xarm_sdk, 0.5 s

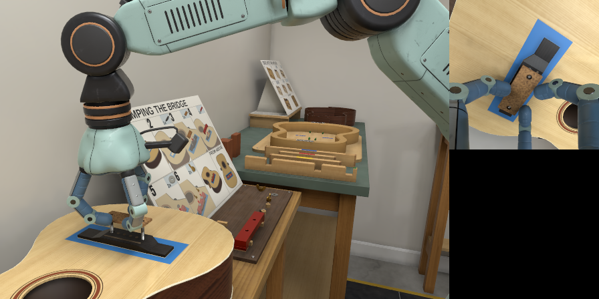R 526 231 122, -2 -8 -100, 0 100 -8, 31, tips 0 -28 133, 18 12 132, -18 12 132. Base. Camera 225 628 354, 33 -91 -24, -94 -35 2
arm.set_servo_cartesian([525.6, 230.5, 122.1, -175.2, -1.2, 179.7])
arm.set_gripper_position(187)
arm.move_thumb(0.0, -27.5, 133.0)
arm.move_index(18.4, 11.8, 131.8)
arm.move_middle(-18.0, 11.8, 131.7)
base.move(0.0, 0.0, 0.0)

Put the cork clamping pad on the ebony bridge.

arm.set_servo_cartesian([525.8, 230.7, 97.6, -175.2, -1.2, 179.7])
arm.set_gripper_position(98)
arm.move_thumb(0.0, -24.1, 131.6)
arm.move_index(17.4, 9.8, 131.0)
arm.move_middle(-17.1, 9.9, 130.8)
base.move(-0.1, 0.0, 0.0)
